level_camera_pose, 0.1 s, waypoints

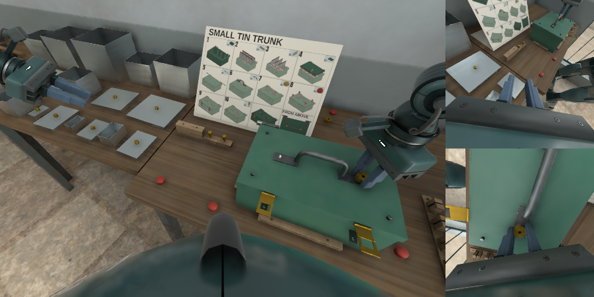R 300 358 240, 0 100 0, -13 0 99, 23. L -352 289 430, 82 57 8, 9 0 -100, 24. Base. Head 0 48. Camera 1286, 0 74 67, 100 0 0
R575589310500600500487500599023 L412572357582557508509500400024 B500500500 E500500

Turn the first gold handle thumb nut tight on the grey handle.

R575589310500600500515500599000 L412572357582557508510500400024
